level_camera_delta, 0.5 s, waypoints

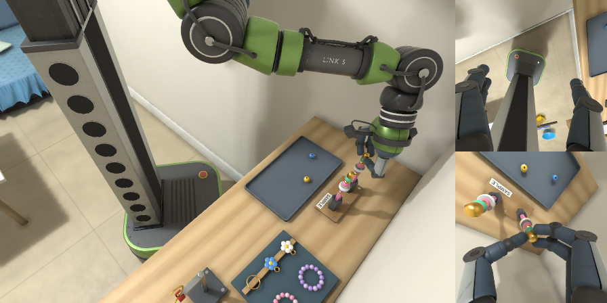R 309 526 411, 2 97 25, 4 -25 97, 6, tips 0 -13 129, 12 11 131, -12 8 131. L 20 414 765, 2 100 -1, 30 -2 -95, 126, tips 0 75 145, 12 -74 147, -12 -74 147. Base. Camera 669, -2 77 64, 100 3 0

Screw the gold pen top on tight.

R501501499500643501494t500509495i500493497m500496497 L500500500 B500500500
